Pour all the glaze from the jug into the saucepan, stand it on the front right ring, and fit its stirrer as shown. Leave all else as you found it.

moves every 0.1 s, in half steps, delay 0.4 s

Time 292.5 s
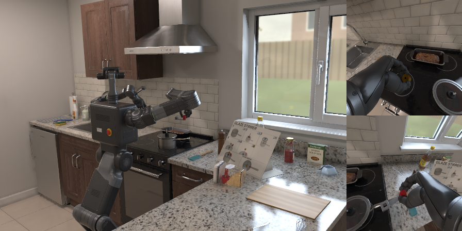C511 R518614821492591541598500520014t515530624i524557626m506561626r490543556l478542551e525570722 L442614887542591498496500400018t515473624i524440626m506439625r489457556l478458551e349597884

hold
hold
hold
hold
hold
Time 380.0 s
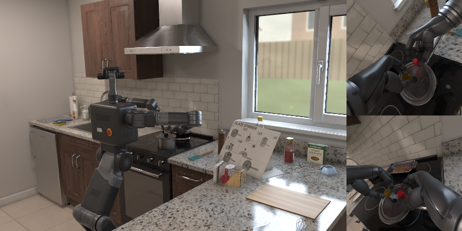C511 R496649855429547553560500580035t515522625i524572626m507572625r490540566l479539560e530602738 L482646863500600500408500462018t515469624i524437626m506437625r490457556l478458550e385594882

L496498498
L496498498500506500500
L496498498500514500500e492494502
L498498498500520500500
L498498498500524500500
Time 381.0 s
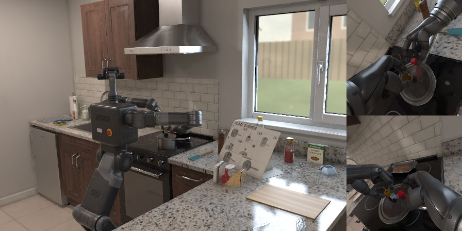C511 R496649855429547553560500580035t515522624i524572626m507572625r490540566l479539560e530602738 L482646863500600500403500475017t515469624i524437626m506437625r490457556l478458550e384593882

Rt501503499
hold
hold
Rt500504500
hold
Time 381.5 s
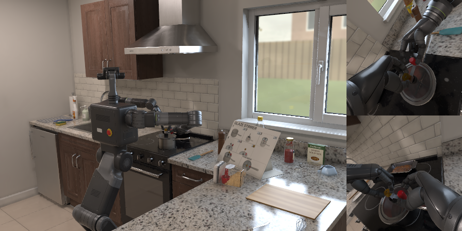C511 R496649855429547553560500580035t515522624i524572626m507572625r490540566l479539560e530602738 L482646863500600500401500485018t515469624i524437626m506437625r490457556l478458550e382594883

hold
hold
Rt500505499
hold
hold
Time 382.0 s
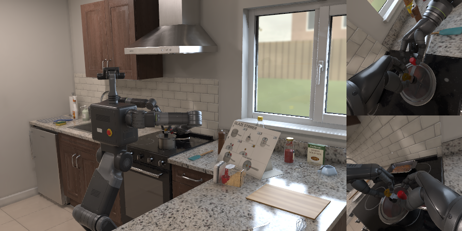C511 R496649855429547553560500580036t515521624i524572626m507572625r490540566l479539560e530602738 L482646863500600500401500485018t515469624i524437626m506437625r490457556l478458550e382594883

hold
hold
hold
Rt500505499
hold
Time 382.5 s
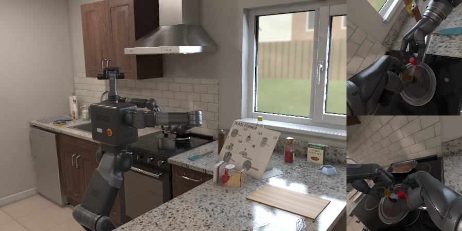C511 R496649855429547553560500580035t515522624i524572626m507572625r490540566l479539560e530602738 L482646863500600500401500485018t515469624i524437626m506437625r490457556l478458550e382594883

Rt500505500
hold
hold
hold
Rt501506499
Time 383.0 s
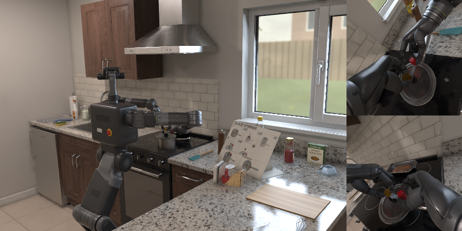C511 R496649855429547553560500580035t515522624i524572626m507572625r490540566l479539560e530602738 L482646863500600500401500485018t515469624i524437626m506437625r490457556l478458550e382594883

hold
hold
Rt500505499 L496498496500510500500
L496498496500518500500
L496498498500522500500
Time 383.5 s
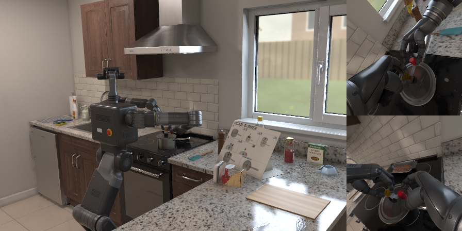C511 R496649855429547553560500580035t515522625i524572626m507572625r490540566l479539560e530602738 L482646863500600500401500485018t515469624i524437626m506437625r490457556l478458550e382594883

L496498498500522500500
L498498498500522500500
L496498496500522500500
hold
hold
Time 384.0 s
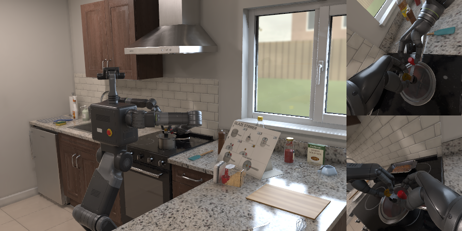C511 R496649855429547553560500580035t515522625i524572626m507572625r490540566l479539560e530602738 L482646863500600501400500496018t515469624i524437626m506437625r490457556l478458550e382595883

hold
hold
hold
hold
hold
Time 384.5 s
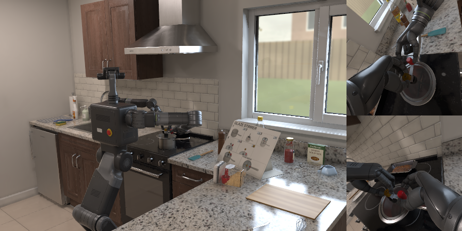C511 R496649855429547553559500580035t515522625i524572626m507572625r490540566l479539560e530602738 L482646863501600501400500507018t515469624i524436626m506437625r490457556l478458550e381596883

hold
hold
hold
Rt501505498
hold
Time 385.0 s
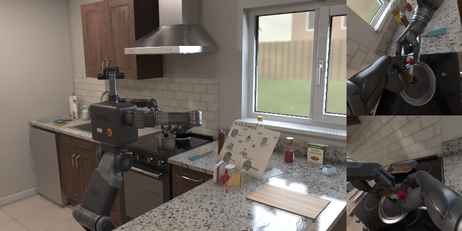C511 R496649855429547553559500580035t515522625i524572626m507572625r490540566l479539560e530602738 L482646863501600501400500507018t515469624i524436626m506437625r490457556l478458550e381596883

hold
Rt500506499
hold
hold
Rt500507500
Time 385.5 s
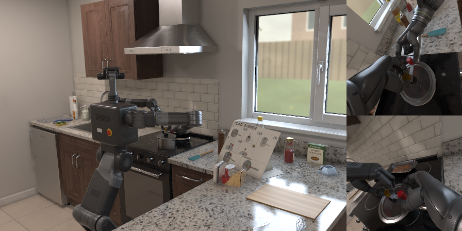C511 R496649855429547553559500580036t515521624i524572626m507572625r490540566l479539560e530602738 L482646863501600501400501507018t515469624i524436626m506437625r490457556l478458550e381596883

L496498498
hold
hold
hold
hold
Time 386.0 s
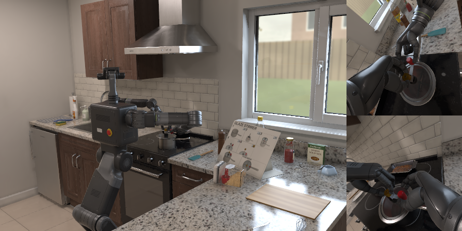C511 R496649855429547553559500580035t515522624i524572626m507572625r490540566l479539560e530602738 L482646863501600501400501507018t515469624i524436626m506437625r490457556l478458550e381596883

hold
hold
hold
hold
hold
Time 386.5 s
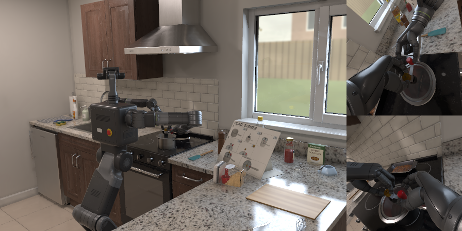C511 R496649855429547553559500580035t515522625i524572626m507572625r490540566l479539560e530602738 L482646863501600501400500507018t515469624i524436626m506437625r490457556l478458550e381596883

Rt501506499
hold
hold
hold
hold
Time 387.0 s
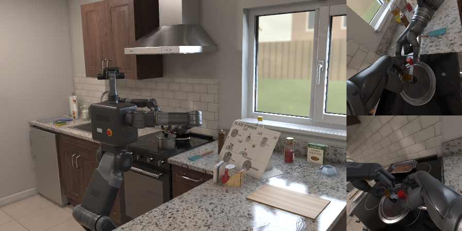C511 R496649855429547553559500580035t515522625i524572626m507572625r490540566l479539560e530602738 L482646863501600501400500507018t515469624i524436626m506437625r490457556l478458550e381596883

hold
hold
hold
hold
hold
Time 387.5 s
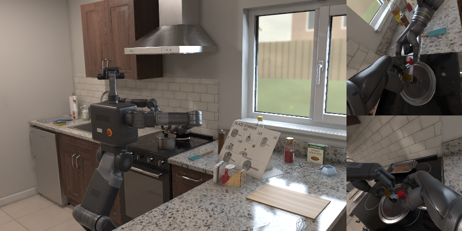C511 R496649855429547553559500580035t515522625i524572626m507572625r490540566l479539560e530602738 L482646863500600501400500507018t515469624i524436626m506437625r490457556l478458550e381596883

hold
Rt500505498
hold
hold
Rt500506499
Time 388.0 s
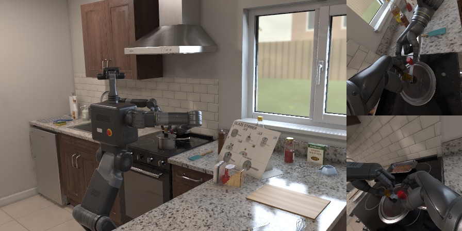C511 R496649855429547553559500580035t515522625i524572626m507572625r490540566l479539560e530602738 L482646863500600501400500507018t515469624i524436626m506437625r490457556l478458550e381596883

hold
hold
hold
Rt500506500
hold
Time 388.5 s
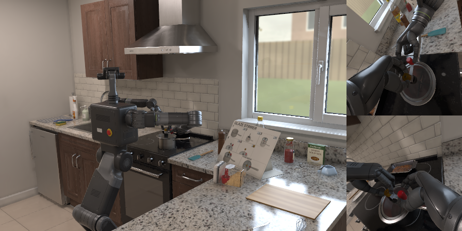C511 R496649855429547553559500580035t515522624i524572626m507572625r490540566l479539560e530602738 L482646863501600501400500507018t515469624i524436626m506437625r490457556l478458550e381596883

hold
hold
hold
hold
Lt497488496i499510497m500505498
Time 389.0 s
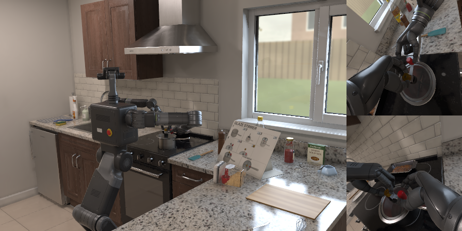C511 R496649855429547553559500580035t515522624i524572626m507572625r490540566l479539560e530602738 L482646863501600501400500507018t515469624i524436626m506437625r490457556l478458550e381596883

hold
hold
hold
hold
hold
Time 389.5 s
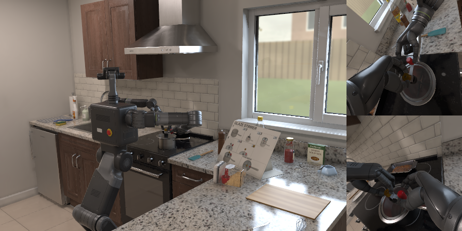C511 R496649855429547553559500580035t515522625i524572626m507572625r490540566l479539560e530602738 L482646863501600501400500507018t515469624i524437626m506437625r490457556l478458550e381596883

Rt501506499
hold
hold
hold
hold
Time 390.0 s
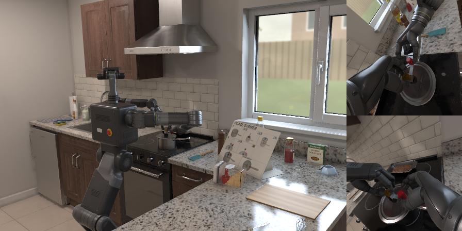C511 R496649855429547553560500580035t515522625i524572626m507572625r490540566l479539560e530602738 L482646863501600501400500507018t515469624i525437626m506437625r490457556l478458550e381596883

Rt500505499
hold
hold
hold
hold
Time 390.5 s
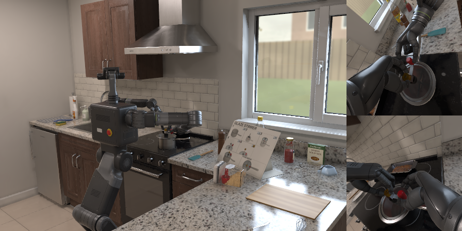C511 R496649855429547553560500580035t515522625i524572626m507572625r490540566l479539560e530602738 L482646863501600501400500507018t515469624i525437626m506437625r490457556l478458550e381596883

hold
hold
hold
hold
hold
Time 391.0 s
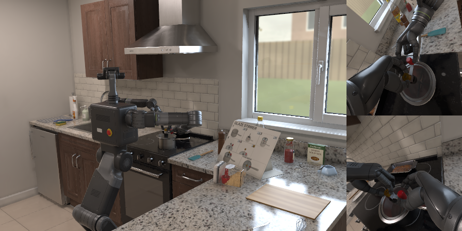C511 R496649855429547553560500580035t515522624i524572626m507572625r490540566l479539560e530602738 L482646863501600501400500507018t515469624i525437626m506437625r490457556l478458550e381596883

hold
hold
hold
hold
hold
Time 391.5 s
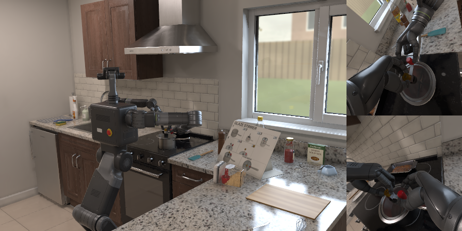C511 R496649855429547553560500580035t515522624i524572626m507572625r490540566l479539560e530602738 L482646863501600501400500507018t515469624i525437626m506437625r490457556l478458550e381596883

hold
hold
hold
hold
hold
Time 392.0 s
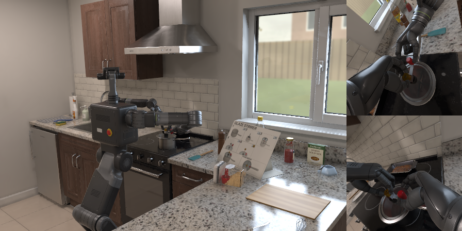C511 R496649855429547553560500580035t515522624i524572626m507572625r490540566l479539560e530602738 L482646863501600501400500507018t515469624i525437626m506437625r490457556l478458550e381596883

hold
hold
hold
hold
hold
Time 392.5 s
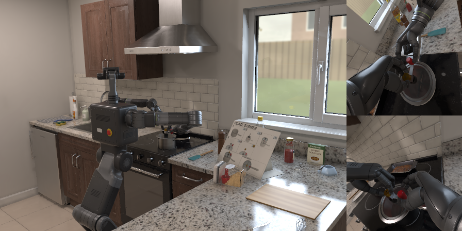C511 R496649855429547553560500580035t515522624i524572626m507572625r490540566l479539560e530602738 L482646863501600501400500507018t515469624i525437626m506437625r490457556l478458550e381596883

L498498496500510502500
L498498496500518500500
L498498498500522500500
L496498498500522500500e500500500
L496498496500522500500
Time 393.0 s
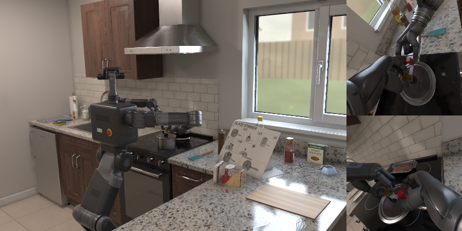C511 R496649855429547553560500580035t515522624i524572626m507572625r490540566l479539560e530602738 L482646863500600501400500508018t515469624i525437626m506437625r490457556l478458550e381596883

L496496496500520500500
Rt501505498
hold
hold
hold
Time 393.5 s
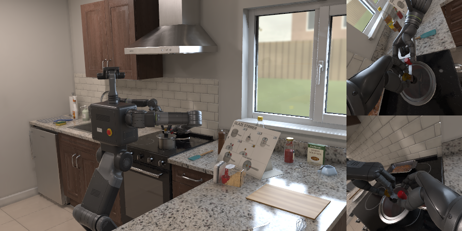C511 R496649855429547553559500580035t515522624i524572626m507572625r490540566l479539560e530602738 L482646863501600501403500525017t517469624i525437626m505437625r490457556l478458550e382597883

Rt500503500
hold
Rt500502500
Rt500502500
hold
